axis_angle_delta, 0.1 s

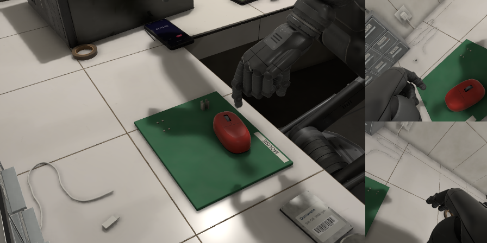R 436 20 1000, 0 0 -100, 100 0 0, 96, tips 15 -12 123, 21 106 124, 4 106 125, -13 107 122, -28 104 102. L 397 297 904, 0 0 -100, -100 -6 0, 47, tips 15 -4 124, 15 -89 125, 6 -43 74, -10 -40 66, -22 -39 59. Camera 681 812 1339, -19 -74 -65, -96 29 -4

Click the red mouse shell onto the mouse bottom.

done
